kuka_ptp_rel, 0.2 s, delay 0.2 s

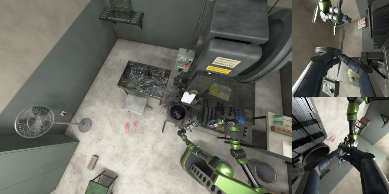R joints -48 70 49 24 -96 -119, 441 408 842, -68 46 -57, -72 -29 63, 10, tips 0 -15 145, 12 13 147, -12 13 146. L joints 80 7 117 82 -92 -76, 367 549 818, 81 -31 49, 56 20 -80, 0, tips 0 6 144, 12 -6 146, -12 -7 146. Torso joints 230. Base. Camera -38 898 2167, 21 27 -94, 61 -79 -9

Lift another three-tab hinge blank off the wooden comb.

R: PTP_REL {A1 0.46, A2 -1.09, A3 4.16, A4 -6.15, A5 -1.21, A6 -7.27}
R: GRIP(11.3)
L: PTP_REL {A1 -2.39, A2 2.09, A3 2.09, A4 -8.39, A5 -0.96, A6 10.45}
